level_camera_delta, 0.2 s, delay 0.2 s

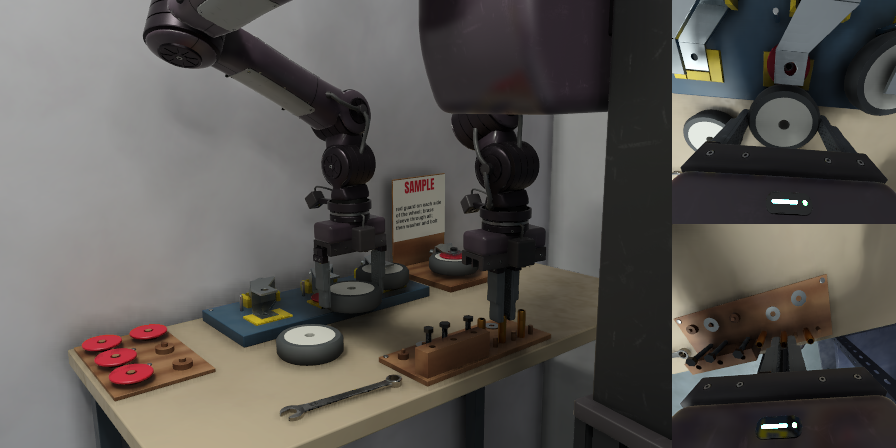R 229 308 852, 0 100 0, 90 0 43, 10. L 17 311 970, 0 100 0, 81 0 58, 96. Base. Camera 1202, -1 20 98, 100 3 0

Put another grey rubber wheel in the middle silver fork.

R500500500500500500490 L481501525500500501494 B500500500
